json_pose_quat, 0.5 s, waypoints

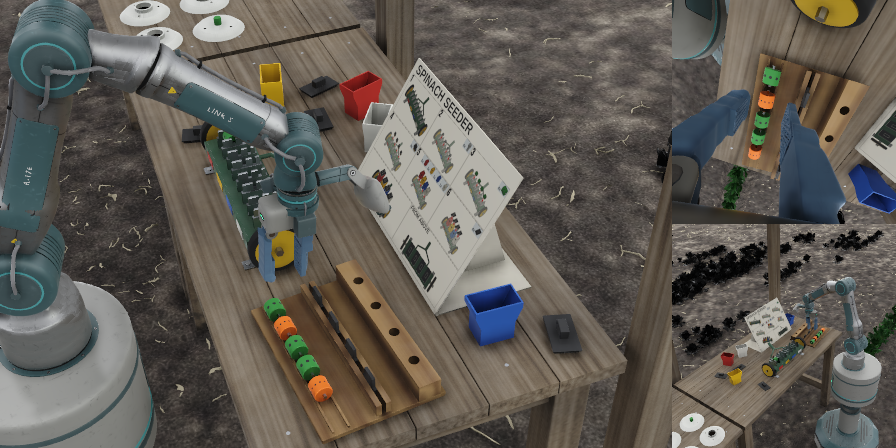R 392 -258 136, -7 4 -100, 95 -31 -8, 42. Base. Camera -284 -1196 1196, 48 59 -64, 75 -66 -5
{"arm": {"position": [0.392, -0.258, 0.136], "rotation": [0.035, -0.810, -0.585, 0.018], "gripper": 0.042}, "base": [0.000, 0.000, 0.000]}

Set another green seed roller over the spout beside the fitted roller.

{"arm": {"position": [0.336, -0.373, 0.068], "rotation": [-0.001, -0.804, -0.594, -0.002]}}
